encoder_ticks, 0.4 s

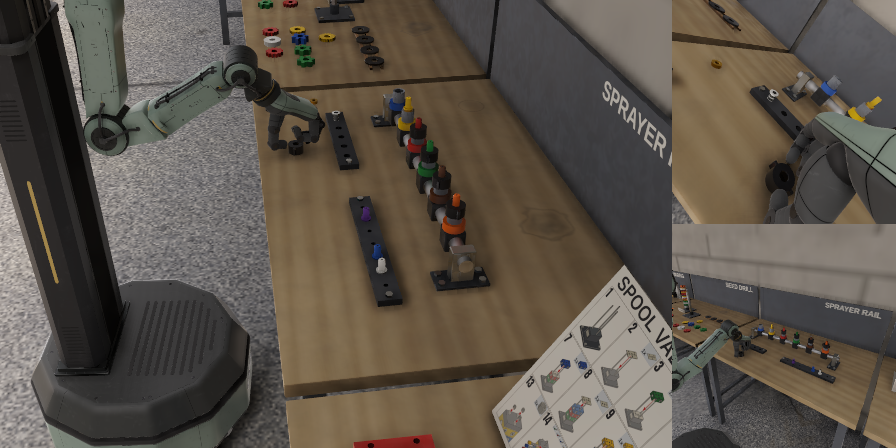R joints 6 -12 135 17 -90 -23, 445 37 815, 0 0 -100, 93 38 0, 25, tips 22 26 129, 22 87 130, 8 53 89, -13 48 80. Torso joints 580. Base. Camera 502 -1509 1685, 2 82 -58, 100 -3 -1
2118,1915,3585,2239,1025,1784,25,22,26,129,22,87,130,8,53,89,-13,48,80,580,0,0,2048

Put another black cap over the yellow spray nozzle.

2118,1905,3566,2239,1055,1776,16,22,31,129,23,79,130,8,53,89,-13,48,80,580,0,0,2048
